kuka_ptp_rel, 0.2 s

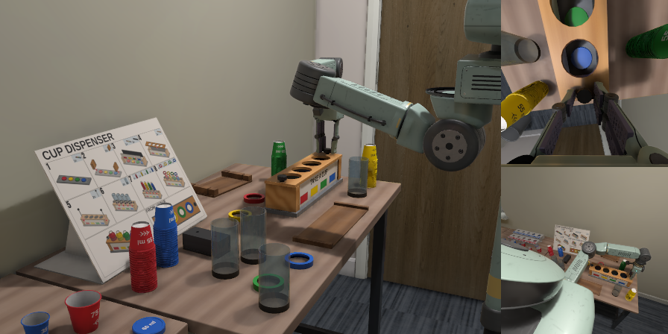R joints 5 107 94 80 73 89 -165, 638 -418 114, 0 0 -100, 99 -17 0, 32. Torso joints 618. Base. Camera 125 1189 507, 42 -87 -26, -90 -44 -1

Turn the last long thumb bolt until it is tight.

PTP_REL {A1 0.01, A2 0.01, A3 0.00, A4 -0.05, A5 -0.04, A6 0.04, A7 -0.24}
GRIP(13.6)
